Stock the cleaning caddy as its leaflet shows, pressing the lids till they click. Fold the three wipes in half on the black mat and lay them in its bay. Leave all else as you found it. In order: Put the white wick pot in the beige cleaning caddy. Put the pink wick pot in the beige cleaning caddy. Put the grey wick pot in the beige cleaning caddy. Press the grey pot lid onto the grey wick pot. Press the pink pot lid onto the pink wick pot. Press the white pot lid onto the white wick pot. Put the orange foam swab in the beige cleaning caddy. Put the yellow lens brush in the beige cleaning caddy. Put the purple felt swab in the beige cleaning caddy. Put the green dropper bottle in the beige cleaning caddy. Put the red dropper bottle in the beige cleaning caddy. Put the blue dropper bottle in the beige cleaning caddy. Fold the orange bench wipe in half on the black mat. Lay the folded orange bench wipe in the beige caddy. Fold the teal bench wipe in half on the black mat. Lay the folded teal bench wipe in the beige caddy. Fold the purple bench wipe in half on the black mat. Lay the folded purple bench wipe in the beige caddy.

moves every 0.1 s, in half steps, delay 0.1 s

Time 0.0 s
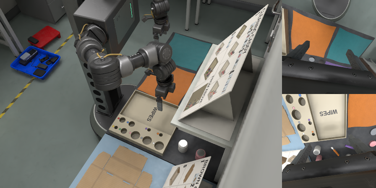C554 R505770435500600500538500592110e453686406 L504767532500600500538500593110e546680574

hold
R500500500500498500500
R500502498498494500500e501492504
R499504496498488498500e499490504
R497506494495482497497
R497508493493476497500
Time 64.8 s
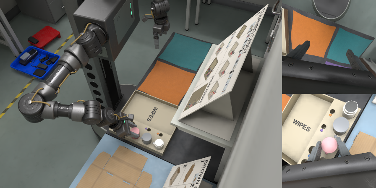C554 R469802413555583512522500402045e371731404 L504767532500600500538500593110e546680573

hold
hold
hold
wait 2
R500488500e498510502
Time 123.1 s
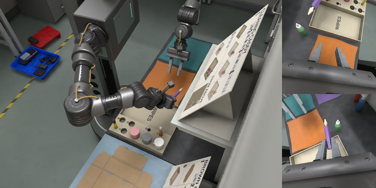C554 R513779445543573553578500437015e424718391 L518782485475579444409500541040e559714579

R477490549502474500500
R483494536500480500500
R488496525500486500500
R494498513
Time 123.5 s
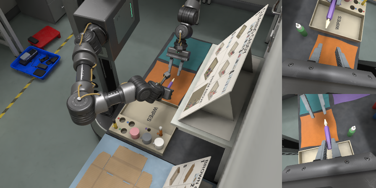C554 R508776455532573560588500453015e427717391 L518783485475579444409500541040e559714579

hold
hold
L499490494498502500500
L498478488494502503497
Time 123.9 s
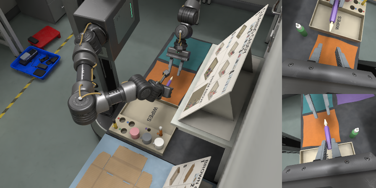C554 R507776457530573561590500456015e428717391 L518783485475579444409500541040e559714579

L494464479491502504500
L492456469489504506497
L485456456487504507500
L479466445489504506500
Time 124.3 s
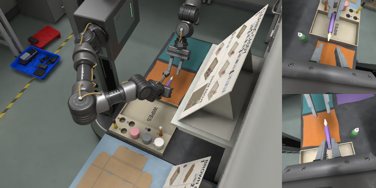C554 R507776457530573561590500456015e428717391 L517775479471574440410500543036e559713579

L474492442493502503500
L475514444
L481528457
L486526470
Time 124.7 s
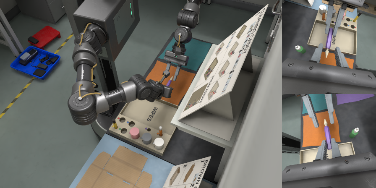C554 R507776457530573561590500455015e428717391 L512774468468571437410500545036e556715571

L490522482
L491516487
L496510491
hold
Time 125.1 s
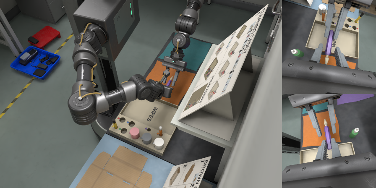C554 R507776457530573561590500456015e428717391 L510779464469571437410500544036e554718565

hold
hold
hold
hold
L500500502500500500495
